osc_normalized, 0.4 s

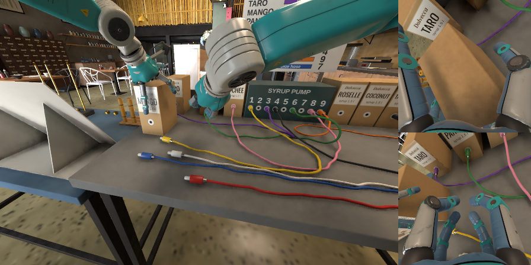R 566 -96 127, 83 1 -56, -55 -14 -82, 25, tips 0 -19 123, 19 0 123, 0 19 123, -20 0 123. L 689 52 147, 59 -26 -76, -40 -91 0, 112, tips 0 63 123, 96 0 108, 0 -63 123, -96 0 109. Base. Head -9 28. Camera 167 -14 246, 88 -14 -46, -15 -99 0

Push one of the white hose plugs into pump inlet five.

[0.000, 0.000, 0.000, 0.000, 0.000, 0.000, 0.60, 0.000, 0.000, 0.000, 0.000, 0.000, 0.000, 0.000, 0.000, 0.000, 0.000, 0.000, 0.000, -0.213, 0.096, 0.273, 0.000, 0.000, 0.000, -0.78, 0.000, 0.000, 0.000, 0.000, 0.000, 0.000, 0.000, 0.000, 0.000, 0.000, 0.000, 0.000, 0.000, 0.000, 0.000, 0.000, 0.000]
